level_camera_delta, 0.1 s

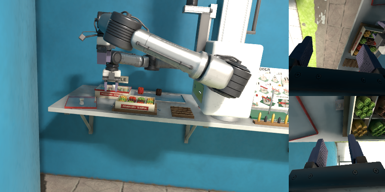R -160 292 1268, 0 100 0, 99 0 12, 46. L -173 120 1077, 0 100 0, 4 0 100, 94. Base. Camera 407, 2 24 97, 100 -8 0

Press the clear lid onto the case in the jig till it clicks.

R483503506500480500500 L500500500 B500500500
